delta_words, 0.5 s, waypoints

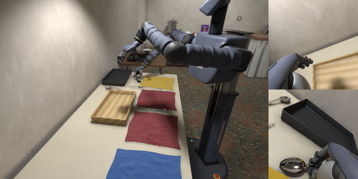R 38 589 1449, -1 100 -7, -98 0 18, 0, tips 16 45 122, 23 52 124, 6 52 124, -10 40 61, -21 40 55. L -33 279 947, 0 100 0, 98 0 18, 96, tips 15 12 123, 21 -106 124, 4 -106 125, -13 -107 122, -28 -104 102. Base. Camera 1409, 0 44 90, 100 1 0

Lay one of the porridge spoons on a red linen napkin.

R up 9 tipaway 0 open 1t501503500i499497499m500497500r500501503l500500503
